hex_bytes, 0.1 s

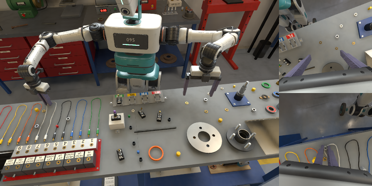R -596 784 665, 0 100 0, 97 0 -25, 15. L 293 655 606, 0 100 0, 100 0 -9, 128. Base. Camera 797, -2 73 68, 100 3 0

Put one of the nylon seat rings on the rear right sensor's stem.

8018097AD800800800FFF800800800800800800000800800800
